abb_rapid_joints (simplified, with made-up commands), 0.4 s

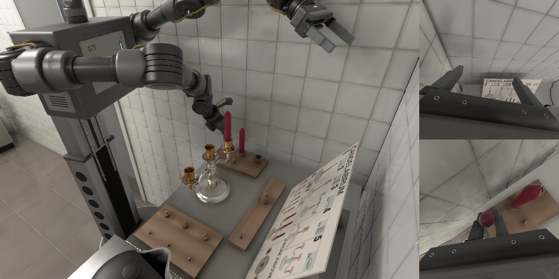R joints 92 -10 -121 88 -37 -19 -48, 511 147 971, 31 41 -86, 80 -60 1, 21. L joints 116 -22 131 31 48 2 47, 845 4 1371, 75 -40 -53, -46 -89 2, 110. Torso joints 856. Camera 742 -690 1507, -29 79 -54, 95 31 -5
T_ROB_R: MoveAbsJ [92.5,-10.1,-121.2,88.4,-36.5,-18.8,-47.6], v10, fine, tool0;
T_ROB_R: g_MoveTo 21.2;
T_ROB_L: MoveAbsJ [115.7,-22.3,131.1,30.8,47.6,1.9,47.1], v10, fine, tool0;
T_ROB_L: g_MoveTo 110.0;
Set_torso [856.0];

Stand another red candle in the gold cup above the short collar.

T_ROB_R: MoveAbsJ [98.0,-7.4,-117.4,95.5,-40.9,-18.4,-42.7], v150, fine, tool0;
T_ROB_R: g_MoveTo 0.2;
T_ROB_L: MoveAbsJ [115.7,-22.4,131.1,30.9,47.6,1.9,47.2], v10, fine, tool0;
